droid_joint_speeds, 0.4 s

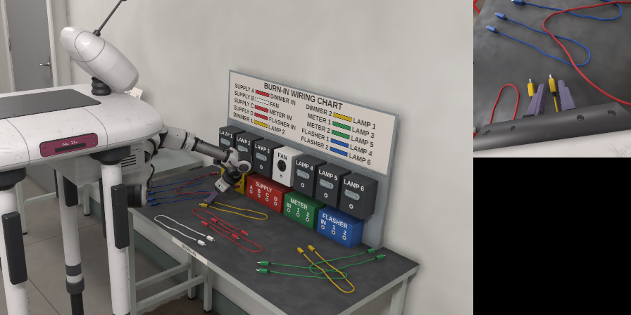R joints -52 101 112 88 -84 -99 -150, 732 226 20, -26 53 -81, 90 44 0, 25. Torso joints 591. Camera -460 -1277 922, 62 70 -35, 76 -65 4

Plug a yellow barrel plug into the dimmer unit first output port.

[0.00, 0.00, 0.00, 0.00, 0.00, 0.00, 0.00, 1.00, 0.000]
